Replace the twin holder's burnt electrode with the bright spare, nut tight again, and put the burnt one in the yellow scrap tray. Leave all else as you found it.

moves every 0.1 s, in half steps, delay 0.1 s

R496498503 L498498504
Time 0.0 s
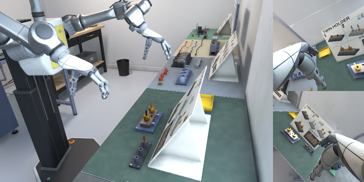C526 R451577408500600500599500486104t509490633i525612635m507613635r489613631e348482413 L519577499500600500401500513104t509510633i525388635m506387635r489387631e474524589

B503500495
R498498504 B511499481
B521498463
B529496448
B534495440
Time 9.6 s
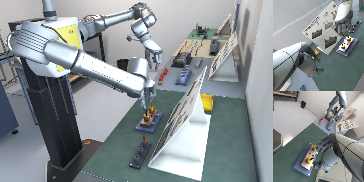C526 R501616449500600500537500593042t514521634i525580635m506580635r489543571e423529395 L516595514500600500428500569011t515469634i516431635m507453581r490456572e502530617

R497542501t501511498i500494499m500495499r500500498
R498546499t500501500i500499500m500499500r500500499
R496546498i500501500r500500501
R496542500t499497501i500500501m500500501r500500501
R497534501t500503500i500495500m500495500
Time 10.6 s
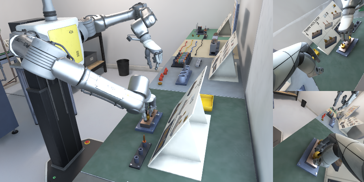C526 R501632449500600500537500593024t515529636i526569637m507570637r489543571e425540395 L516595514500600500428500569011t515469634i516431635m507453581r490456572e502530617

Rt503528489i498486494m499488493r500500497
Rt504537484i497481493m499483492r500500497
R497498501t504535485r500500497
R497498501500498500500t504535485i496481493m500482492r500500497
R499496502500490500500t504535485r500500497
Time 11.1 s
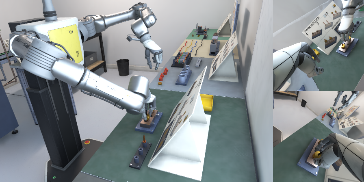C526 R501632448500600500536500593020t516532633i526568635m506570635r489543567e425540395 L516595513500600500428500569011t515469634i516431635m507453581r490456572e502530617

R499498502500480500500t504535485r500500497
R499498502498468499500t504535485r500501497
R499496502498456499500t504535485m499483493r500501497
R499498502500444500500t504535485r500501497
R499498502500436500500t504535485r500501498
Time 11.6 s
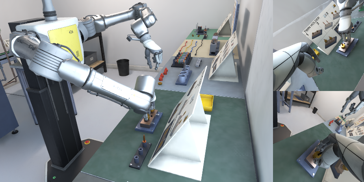C526 R501632448500600500503500600020t516532634i526568635m506569635r489544562e430544399 L516595513500600500428500569011t515469634i516431635m507453581r490456572e502530617

R499498502499432502500t504535485
R499498502497438501500t504535485r500502499
R499496502498462499500t504535485
R499496502500486500500t504535485
Rt504535485
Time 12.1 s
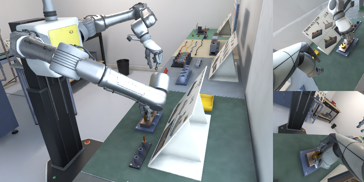C526 R501632448500600501462499593020t516532634i526568635m506568635r489547560e439547408 L516595514500600500428500569011t515469634i516431635m507453581r490456572e502530617

Rt504535485
R499498502498496499500t503533486m500485493
R499498502498476499500t503530488i497483494m500486494
R499498502498452499500t502528490i497484495m500488495
R498498504498420499500t502526490i498485495
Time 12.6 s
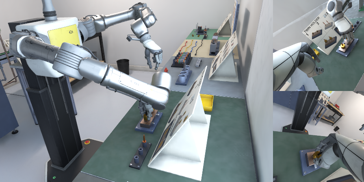C526 R501632448500600500446500584020t516532634i526569635m506569635r489547560e442548412 L516595514500600500428500569011t515469634i516431635m507453581r490456572e502530617

R498498504498394499500t502525491i498486495m500489495
R500498504497382501500t502524492i498486496m500490496
R499498506497380501500t501523492i497487496e552482592
R497498505497380501500t501522493
R496498503497380501500t501522492
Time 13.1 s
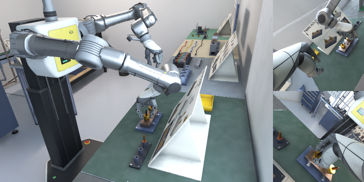C526 R501632449500600501400500497021t516532634i526569636m506568635r489547560e455544431 L516595514500600500428500569011t515469634i516431635m507453581r490456572e502530617

R496498503498378499500t501522493
R496498503498378499500t501522493
R496498503498380499500t501521493m500491496
R496498503498380499500t501521493e496436512
R496498503500380500500t501521493
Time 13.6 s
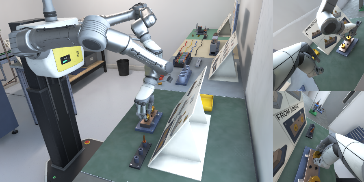C526 R501632449501600500458500409021t516532634i526569636m506569635r489547560e456527437 L516595514500600500428500569011t515469634i516431635m507453581r490456572e502530617

R496498503500380500500t501521493
R495498502500380500500t501521493
R495498502500380500500t501521493e473448475
R495498502500378500500t501521494
R495496502500380500500t501521494
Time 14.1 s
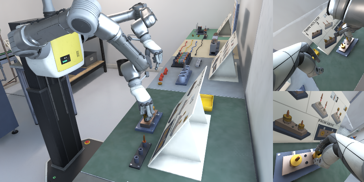C526 R501632449500600500563500422021t516532634i526569636m506569635r489547560e449512431 L516595514500600500428500569011t515469634i516431635m507453581r490456572e502530617

R495498502502380501500t501521494e448488422
R495498502502384501500t500516496i498489497m500493498e442502412
R495498502503406499500t500505498i499496499m500497499e452510428
R495498502503432499500t500500499i500501500m500501500
R495498502503464499500t500499500
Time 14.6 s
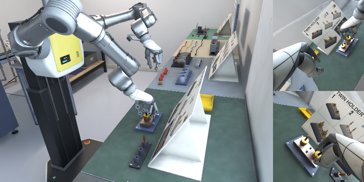C526 R501632449499600499600501502023t515531634i526570636m506570635r489547560e438510415 L516595513500600500428500569011t515469634i516431635m507453581r490456572e502530618

R495498502501486498500i500501500m500501500
Rt500499500
Rt500497500i500503500m500502500
Rt499494499i500508499m500506499r500499503
R497498501502512501500t499495500m501508499r500499506
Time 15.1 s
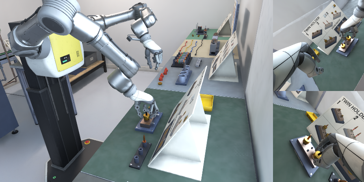C526 R500632449500600500600500508030t515528634i526574636m506574635r489546561e437510414 L516595514500600500428500569011t515469634i516431635m507453581r490456572e502530617

R497498501500534500500i500504500m501506500r500499506
R499498502500562500500m501501500r500499506
R499500502500592500500t500499500i500499500r500498505
R499500502500610500500m500498500r500498504e546536542
R499500502498618499500
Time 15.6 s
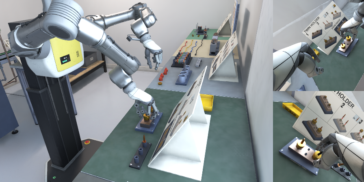C526 R500632449500600501584501446038t514524634i526578635m507578635r489544570e442516417 L516595514500600500428500569011t515469634i516431635m507453581r490456572e502530617

R498498504497620501500
R498498504499622502500
R499500502499620502500e541554551
R499500502499620502500
R499500502499620502500
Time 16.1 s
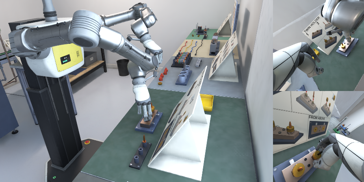C526 R501631449500600501489501401038t514524634i526578635m507578635r489543571e453529430 L516595514500600500428500569011t515469634i516431635m507453581r490456572e502530617

R500500500499620502500
R499500497500620500500
R499500497500620500500
R499500497500620500500
R498500499500620500500
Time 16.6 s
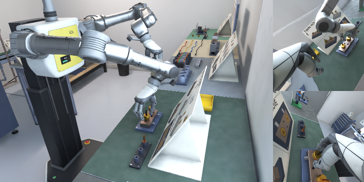C526 R501631450500600500406500466038t514524634i526578635m507578635r489543571e455546432 L516595514500600500428500569011t515469634i516431635m507453581r490456572e502530617

R497500496501620498500
R496500494501620498500
R496500494501620498500
R497500496501620498500e445518422
R497498496503620499500
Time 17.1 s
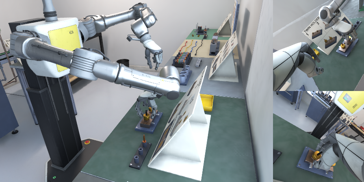C526 R501632449500600498427501569038t514524634i526578635m507578635r489543571e445555416 L516595514500600500428500569011t515469634i516431635m507453581r490456572e502530617

R496498495503620499500
R496498495502622496500
R496498498502622496500
R496496500504610497500t500502500i500497500m500498500
R496496500505586496500t501505500i500494500m500494500
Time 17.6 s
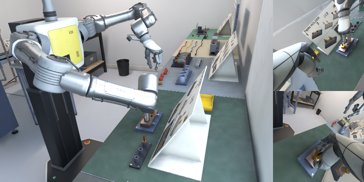C526 R501632449498600499526502596037t514524634i526577635m507577635r489543571e424551395 L516595513500600500428500569011t515469634i516431635m507453581r490456572e502530618

R498496499503554495500t501508500i500491500m500491500
R500498500502524496500t502510500i500489500m500489500
Rt501509500i500493500m500496500
Rt500501500i499499500m500499500
Rt501509497i498497498m500496497r500500498
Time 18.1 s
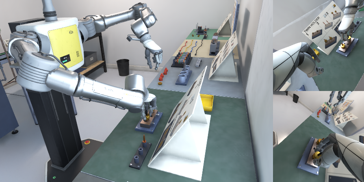C526 R501631449500600500549500587023t515530635i526569636m507570636r489543571e420548391 L516595514500600500428500569011t515469634i516431635m507453581r490456572e502530617

R498500499500490500500t501517494i498493497m499492496r500500497
R498498499500468500500t501514496i499493498m499493497r500500497
R497498501500440500500t501513497r500500497
R499498502500408500500t501513496i499492497m500492497r500500497
R501498503499388502500t501516495i499491497r500500497
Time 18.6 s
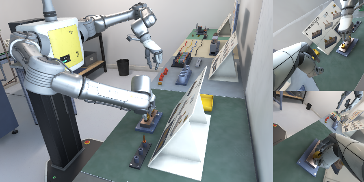C526 R501632448500600500508500600021t515532634i526569635m506570635r489543566e426554396 L516595513500600500428500569011t515469634i516431635m507453581r490456572e502530617

R501498503497382501500t501518494i498490497m500490496r500500497e597512591
R501498503498380499500t501518494r500501497
R500498504497380501500t501518495m500491497r500501497
R500496504497380501500t501518495
R499498506497378501500t501518494r500501498
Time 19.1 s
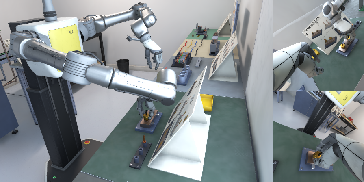C526 R501632448501600501415500553021t515531634i525569635m506569635r489544562e447555419 L516595513500600500428500569011t515469634i516431635m507453581r490456572e502530617

R499498506496378500500t500518494
R497496505496378500500t500518494r500502499
R497498505496380500500t500518495
R497498505497380501500t500518495e517442533
R495496506498378499500t500518495
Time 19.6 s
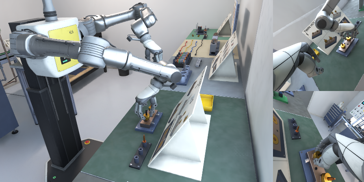C526 R501632449500600501415500447021t516532633i526569635m506569635r489546561e455543432 L516595514500600500428500569011t515469634i516431635m507453581r490456572e502530617

R495496506498378499500t500518495
R495498504498378499500t500518494
R494498504500380500500t500517495
R495498502500380500500t499517494
R495498502500380500500t499517494
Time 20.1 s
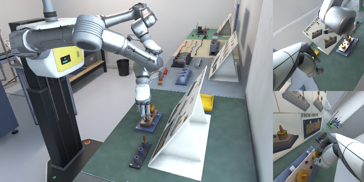C526 R501632449500600500509500400021t516532633i526570635m506570635r489546561e451526428 L516595514500600500428500569011t515469634i516431635m507453581r490456572e502530618

R495498502500378500500t499517494
R496498500500380500500t499517495e458456451
R496498500501380498500t499517495
R496498500503378499500t499517495
R494496499503390499500t499510497i499495498m500495498
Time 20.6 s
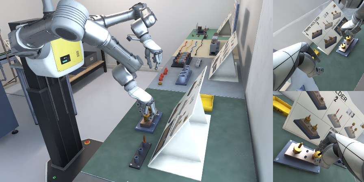C526 R501631449500600499594500465021t515532633i525569635m506569635r489546561e439515415 L516595514500600500428500569011t515469634i516431635m507453581r490456572e502530617

R494496499503416499500t500501500i500499500m500499500e475474483
R496498500503444499500t500499500i500501500m500501500
R496496500500474500500m500501500
Ri500501500m500501500
Rt500500499i500501500m500501500
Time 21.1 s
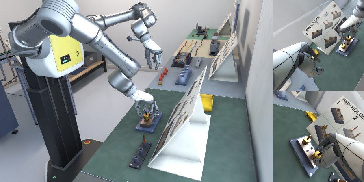C526 R501631449500600499600500508025t515530634i526571636m506572635r489546561e436511413 L516595514500600500428500569011t515469634i516431635m507453581r490456572e502530617

Rt499496500i500504500m500504500
Rt499493500i500507499m500507499r500498505
Rt499495501m501506500r500497507
R497500501i500503500m501503500r500497507
Rr500499506
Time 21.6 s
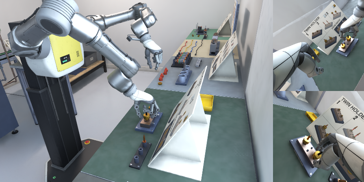C526 R500631449500600500600500508038t514524634i526578635m507578635r489543567e436511413 L516595514500600500428500569011t515469634i516431635m507453581r490456572e502530617

Rm500499500
hold
Rr500500501
R498500499500502500500
R498500499500520500500
R497498501501546498500
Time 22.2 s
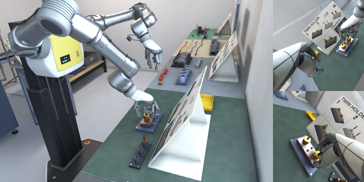C526 R501631449500600500600500502037t514524634i526578635m507578635r489543571e436512412 L516595514500600500428500569011t515469634i516431635m507453581r490456572e502530617

R496498503500578500500e520532508
R497498501500604500500
R499500502498616499500e555534555
R500500504498620499500
R500498504497620501500
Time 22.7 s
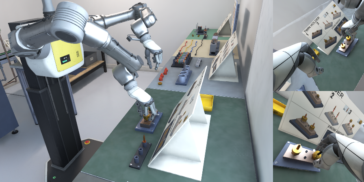C526 R501631449501600501562500421037t514524634i526578635m507578635r489543571e445520420 L516595514500600500428500569011t515469634i516431635m507453581r490456572e502530617

R498498504499620502500
R497500501499620502500
R498500499499620502500
R500500500499620502500
R500500500500620500500
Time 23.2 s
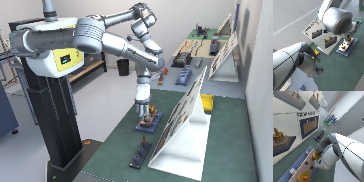C526 R501631449500600500457500410037t514524634i526578635m507577635r489543571e454535430 L516595514500600500428500569011t515469634i516431635m507453581r490456572e502530617

R498500499500620500500
R498498499500620500500
R499500497500620500500
R497500496501620498500
R497500496501620498500e474542462
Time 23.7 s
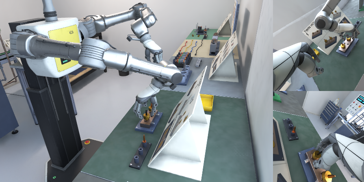C526 R501631449500600499400500499037t514524634i526578635m507577635r489543571e453551428 L516595514500600500428500569011t515469634i516431635m507453581r490456572e502530617

R497500496501620498500
R497498496503620499500
R496498495503620499500
R496498494503622499500
R496498495502622496500
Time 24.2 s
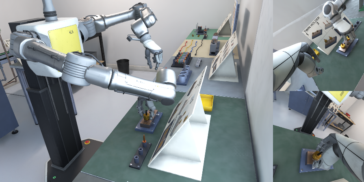C526 R501632449499600499454501589037t514524634i526578635m507577635r489543571e439556409 L516595514500600500428500569011t515469634i516431635m507453581r490456572e502530618

R496496498502622496500e410490413
R496496498504618497500t500501500i500499500m500499500
R496496498504596497500t501505500i500495500m500495500
R496496500504570497500t501508500i500492500m500492500
R499496502502540496500t502510500i500490500m500490500
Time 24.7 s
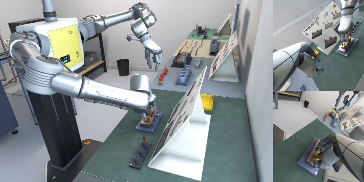C526 R500631448499600499544501590029t515528634i526574635m507573635r489543571e420550392 L516595514500600500428500569011t515469634i516431635m507453581r490456572e502530618

Rt502510500i500489500
Rt500503499i500500499m500499499
Rt501509496i499499498m500497497r500501497
R498500499501498498500t501514495i498497498m500495497r500500497
R498498499501480498500t501513496i499495498r500500497
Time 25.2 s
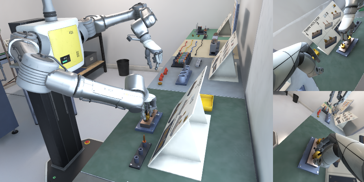C526 R501632448500600500549500587023t516532634i526570635m507571635r489544569e419549391 L516595513500600500428500569011t515469634i516431635m507453581r490456572e502530617

R497496501500454500500t501513497i499493499m500493498r500500497
R499498502499422502500t501513496i499492498m500492497r500500497
R501498503499396502500t501515496i499491498m499490497r500500497
R501498503500384500500t501518494i499490497m499490496r500501497
R501498503498380499500t501519494r500501497
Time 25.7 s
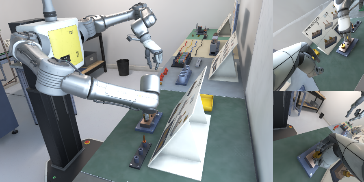C526 R501631448500600501476499597021t516532634i526570635m506570635r489544564e432557402 L516595513500600500428500569011t515469634i516431635m507453581r490456572e502530617

R500498504497380501500t501519494r500501497
R500498504497380501500t501519494i498491497
R497498505497380501500t501519494r500501498
R497496505496380500500t501519494
R497496505496380500500t501519494r499502499
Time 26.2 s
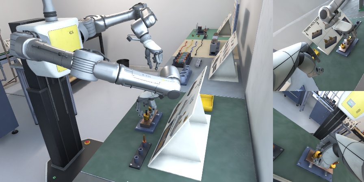C526 R501631448501600502403500522021t516532634i526569635m506570635r489545561e451554424 L516595513500600500428500569011t515469634i516431635m507453581r490456572e502530617

R497498505496378500500t501519494e532450557
R495498504496378500500t501519494
R495496504498378499500t501519494
R494496504498380499500t501519494
R494496504498380499500t501519494
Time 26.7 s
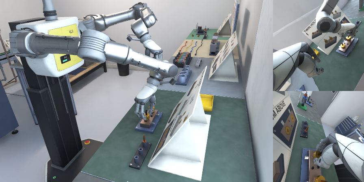C526 R501631449500600501437501422021t516533634i526570635m506570635r488547560e454538431 L516595514500600500428500569011t515469634i516431635m507453581r490456572e502530617

R495496502498380499500t501519494i498490497
R493496501498380499500t501519494
R494498499500380500500t500518494
R494498499500380500500t500518494
R494496499500378500500t500518494m501491497
